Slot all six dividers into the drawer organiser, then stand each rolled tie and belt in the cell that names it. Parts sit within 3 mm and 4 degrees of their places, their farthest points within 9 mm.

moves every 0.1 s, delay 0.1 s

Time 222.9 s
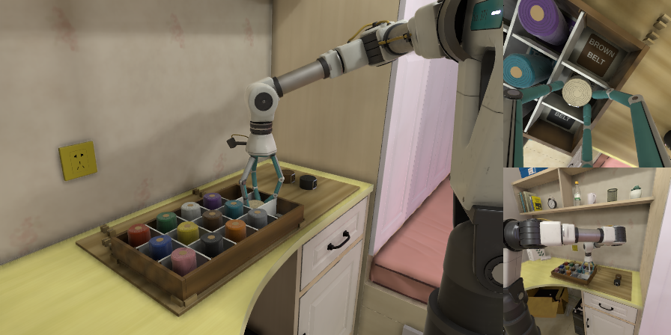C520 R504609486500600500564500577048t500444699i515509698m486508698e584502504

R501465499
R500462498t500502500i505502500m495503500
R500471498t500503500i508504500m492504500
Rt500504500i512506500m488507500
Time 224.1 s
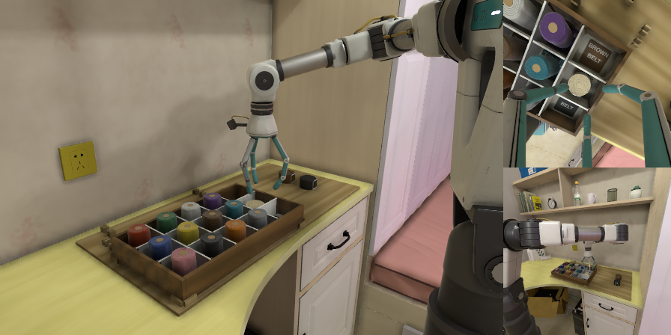C520 R504597486500600500564500577071t500455699i534520699m466520699e587499505

R514499516t500487500i513507500m487507500
R526499531t500484500i515508500m485508500
R535500542t500490500i511506500m489506500
R541500550t500497500
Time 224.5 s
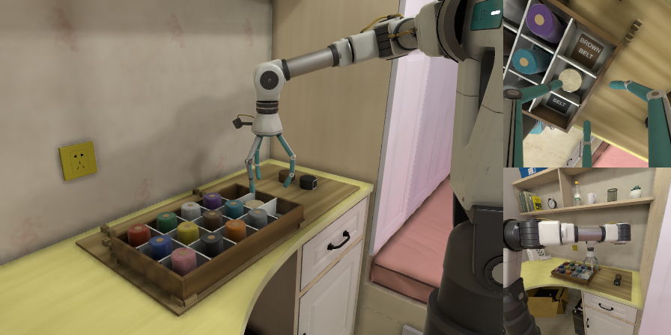C520 R509597492500600500564500577105t500439700i550528700m450528699e592498505

R544500553
R544500554
R544500554t500501500
R544501554
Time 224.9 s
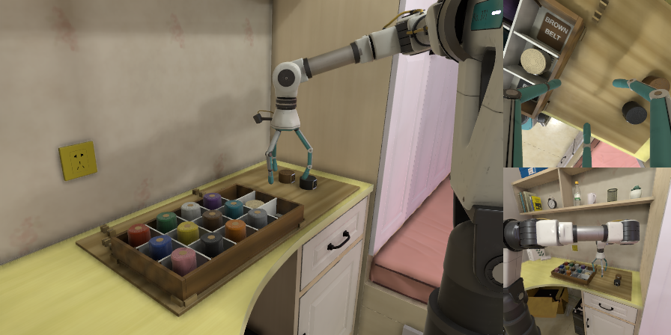C520 R523597511500600500564500577110t500438700i553530699m447530699e606495503

R544501554
R544501553
R544501553
R539506547
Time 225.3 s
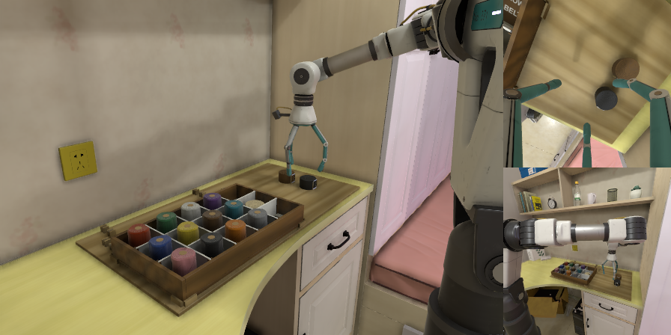C520 R538598530500600499564501577110t500439700i553530699m447530699e616492501

R531513537
R519515523
hold
R503503502
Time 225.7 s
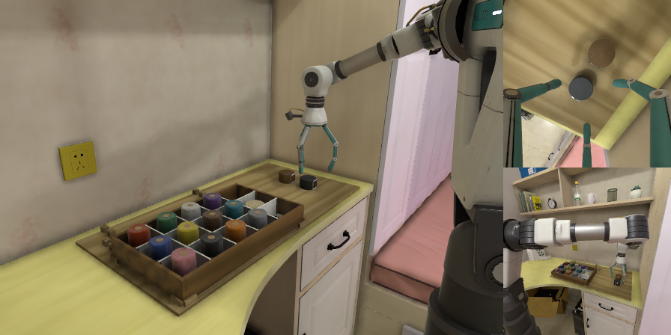C520 R548603542500600499564501577110t500439700i553530699m447530699e619491500

hold
hold
hold
R501507499
R501515498
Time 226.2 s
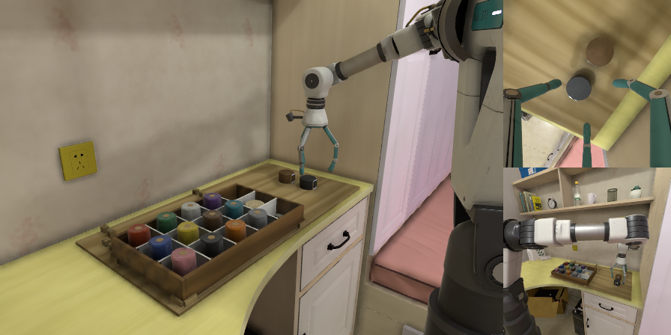C520 R548603542500600500564500577110t500439700i553530699m447530699e618491500

R501522498
R501521498
R501515498
hold
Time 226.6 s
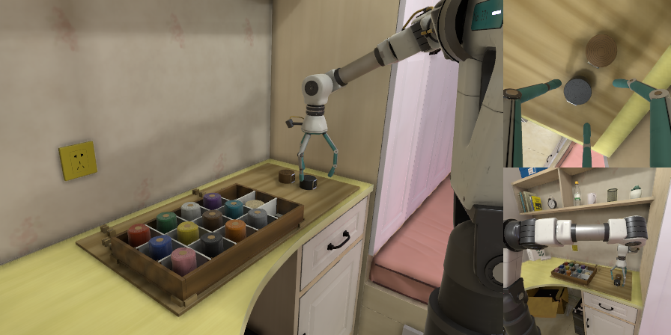C520 R549610542500600500564500577110t500439700i553530699m447530699e616493501

R501501499
Rt500503500i497499500m503499500
Rt500505500i496498500m505498500
Rt500505500i496498500m505497500
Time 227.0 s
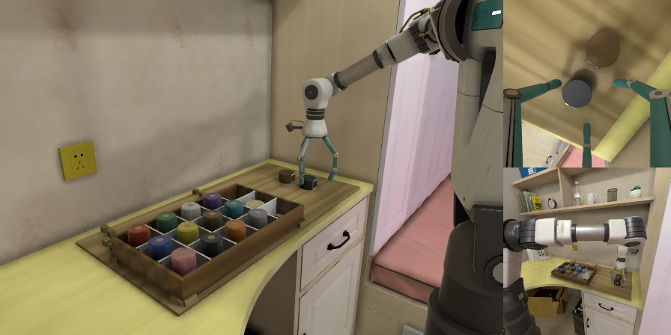C520 R549612542500600500564500577109t500439700i553530699m447530699e615493501

Rt500505500i496497500m505497500
Rt500505500i496497500m505497500
Rt500505500i496497500m505497500
Rt500499500i495498500m505497500
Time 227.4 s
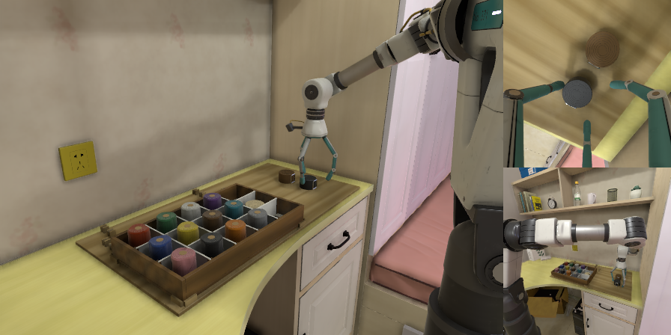C520 R549612542500600500564500577096t500446700i547527699m454527699e615493501

Ri495498500m504497500
Ri495498500m504497500
Ri496497500m504498500
Ri496497500m504498500
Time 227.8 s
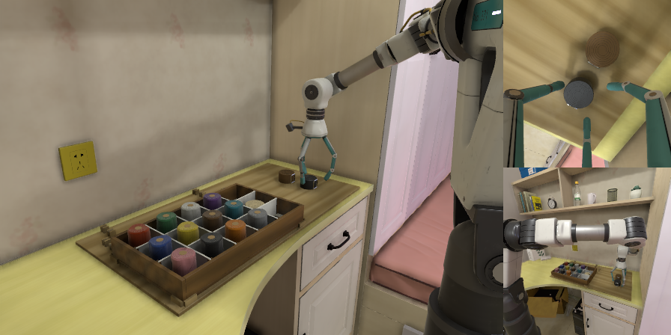C520 R549612542500600500564500577087t500445700i542524699m459523699e615493501

Ri496497500m504498500
Ri496498500m504498500
Ri496498500m504498500
Ri496498500m504498500
